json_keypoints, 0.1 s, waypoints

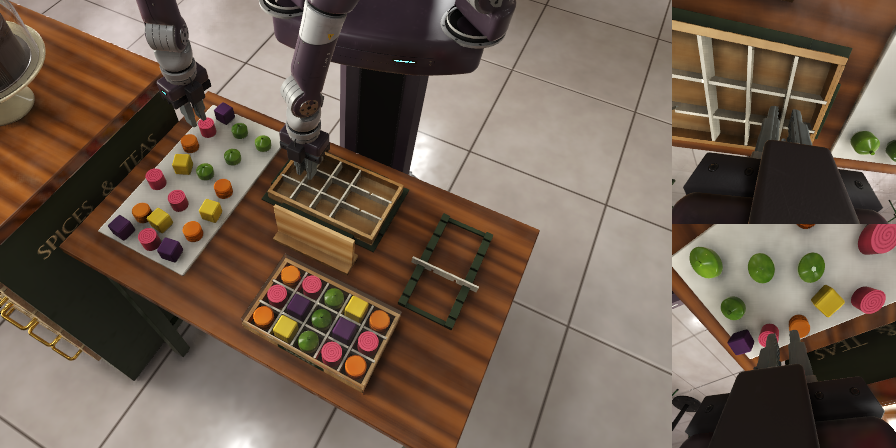R 257 -370 112, -1 0 -100, 87 -49 0, 16. L 297 -103 51, 0 -1 -100, -26 -97 1, 16. Base. Camera 952 122 939, -51 -12 -85, -24 97 0
{"right": {"points": [258.0, -370.0, 231.9, 241.3, -361.5, 112.0, 272.8, -379.4, 111.9]}, "left": {"points": [296.7, -102.6, 171.0, 292.4, -120.8, 51.1, 301.8, -85.8, 50.9]}, "base": [0.0, 0.0, 0.000]}

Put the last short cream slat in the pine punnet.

{"right": {"points": [257.6, -369.2, 232.2, 241.1, -361.0, 112.3, 272.9, -378.5, 112.2]}, "left": {"points": [331.2, -34.3, 196.5, 332.9, -54.5, 76.5, 330.2, -14.3, 76.5]}, "base": [0.3, 0.0, 0.000]}
